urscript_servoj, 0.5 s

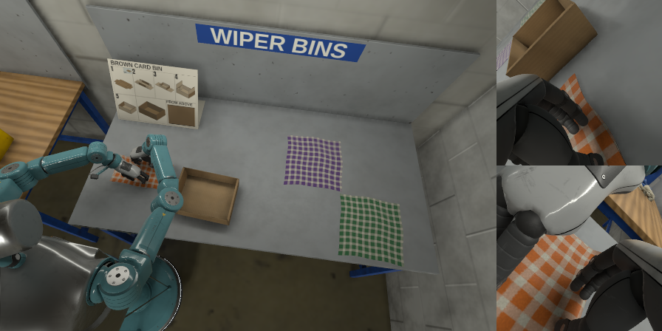R joints 72 5 -59 46 85 -72 -64, 574 -3 846, -1 1 -100, -4 100 1, 37, tips 15 21 124, 21 73 125, 4 73 125. L joints 70 21 -75 84 83 -59 -34, 485 -6 845, 0 0 -100, -3 100 0, 37, tips 15 -21 124, 21 -73 125, 4 -73 125. Torso joints 282. Base. Camera 110 -547 1978, 44 5 -90, 20 -98 5
servoj([1.2538, 0.0899, -1.0280, 0.8054, 1.4852, -1.2512, -1.1151]) # right
rq_move(157) # right
set_thumb([0.015, 0.021, 0.124]) # right
set_index([0.021, 0.073, 0.125]) # right
set_middle([0.004, 0.073, 0.125]) # right
servoj([1.2233, 0.3736, -1.3077, 1.4721, 1.4553, -1.0335, -0.5980]) # left
rq_move(158) # left
set_thumb([0.015, -0.021, 0.124]) # left
set_index([0.021, -0.073, 0.125]) # left
set_middle([0.004, -0.073, 0.125]) # left
set_torso([0.282])
set_base([0.000, 0.000, 0.0000])

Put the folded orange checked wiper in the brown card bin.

servoj([1.2461, 0.0834, -1.0274, 0.7884, 1.4817, -1.2415, -1.1291]) # right
servoj([1.2116, 0.3727, -1.3100, 1.4627, 1.4498, -1.0228, -0.6083]) # left
rq_move(157) # left
set_index([0.021, -0.072, 0.125]) # left
